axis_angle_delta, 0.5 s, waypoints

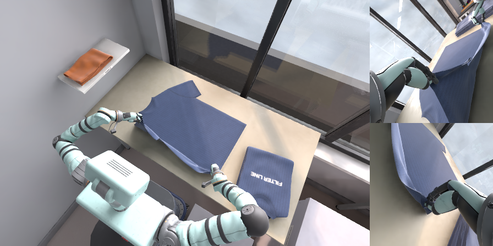R 406 -249 58, -4 -2 -100, 88 47 -4, 0, tips 16 37 102, 18 49 105, 8 47 105. L 429 254 196, 25 -23 -94, -70 63 -34, 0, tips 11 -47 99, 17 -34 100, 0 -46 105. Base. Camera 140 -255 1151, 38 25 -89, 50 -87 -3

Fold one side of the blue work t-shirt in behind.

right position: -0.2 0.0 0.1; rotation: 0.00 -1.00 -0.02 0.7; thumb: 0.3 3.0 -1.9; index: -0.2 -2.5 -1.3; middle: -0.3 -1.3 -0.7
left position: -0.2 0.1 0.1; rotation: -0.25 -0.97 0.03 0.2; thumb: 0.7 -2.2 -1.6; index: -0.1 1.2 -0.9; middle: 0.4 1.1 -0.7
base: 1.2 -0.1 0.0
